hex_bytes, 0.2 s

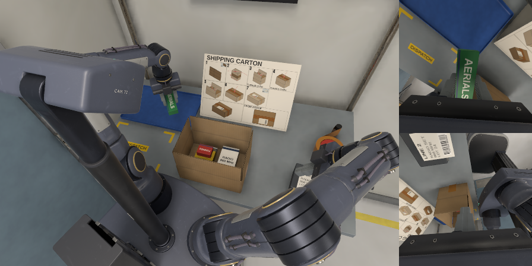R 224 682 355, -51 82 26, -45 0 -89, 0. L -196 743 738, 0 100 0, 97 0 25, 38. Base. Camera 1832, -8 79 60, 99 10 0

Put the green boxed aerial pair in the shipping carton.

800800800800800800FFF5A29A176980C7FB9D6BE1800800800
